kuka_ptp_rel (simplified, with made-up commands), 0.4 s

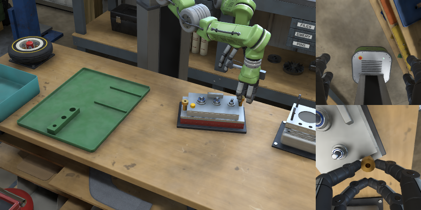R joints -6 37 20 47 133 131 21, 647 -142 87, 0 0 -100, -46 89 0, 18, tips 18 -17 146, 18 17 146, -18 4 145, -18 -6 145. L joints -27 -30 64 76 124 143 -120, 386 46 54, 0 0 -100, 0 -100 0, 126, tips 18 74 147, 18 -74 147, -18 -74 147, -18 74 147. Torso joints 731. Base. Camera 1514 -1118 984, -67 45 -60, 54 84 2

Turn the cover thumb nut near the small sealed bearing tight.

R: PTP_REL {A1 0.11, A2 0.10, A3 -0.03, A4 -0.11, A5 0.03, A6 -0.03, A7 -0.09}
R: GRIP(24.4)
R: SET_thumb({thumb_x -0.7, thumb_y -12.1, thumb_z 3.4})
R: SET_index({index_x 0.5, index_y 16.5, index_z 5.1})
R: SET_middle({middle_x 0.0, middle_y 16.5, middle_z 7.0})
R: SET_ring({ring_x 0.0, ring_y -16.4, ring_z 6.4})
L: PTP_REL {A1 -0.01, A2 0.08, A3 -0.01, A4 -0.08, A5 -0.01, A6 0.01, A7 0.01}
